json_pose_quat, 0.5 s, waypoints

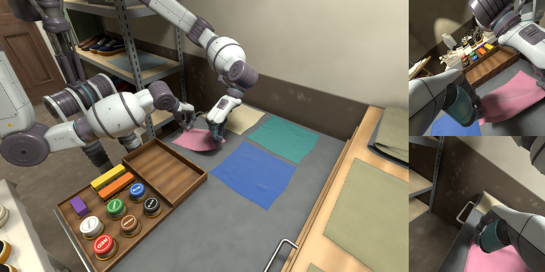R 340 183 38, 0 -1 -100, 21 98 -1, 0, tips 23 66 148, 30 81 153, 6 65 152. L 535 138 95, 2 -1 -100, 20 98 0, 0, tips 21 -41 152, 30 -59 154, 7 -55 152. Base. Camera 804 -412 606, -39 66 -64, 87 50 -2
{"right": {"position": [0.340, 0.183, 0.038], "rotation": [0.000, -0.104, -0.995, 0.003], "gripper": 0.000, "thumb": [0.023, 0.066, 0.148], "index": [0.030, 0.081, 0.153], "middle": [0.006, 0.065, 0.152]}, "left": {"position": [0.535, 0.138, 0.095], "rotation": [0.008, 0.102, 0.995, -0.002], "gripper": 0.000, "thumb": [0.021, -0.041, 0.152], "index": [0.030, -0.059, 0.154], "middle": [0.007, -0.055, 0.152]}, "base": [0.000, 0.000, 0.000]}

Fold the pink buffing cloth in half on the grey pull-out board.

{"right": {"position": [0.339, 0.183, 0.038], "thumb": [0.023, 0.071, 0.145], "index": [0.030, 0.075, 0.151], "middle": [0.006, 0.063, 0.151]}, "left": {"thumb": [0.023, -0.057, 0.148], "index": [0.029, -0.049, 0.150], "middle": [0.007, -0.055, 0.151]}}
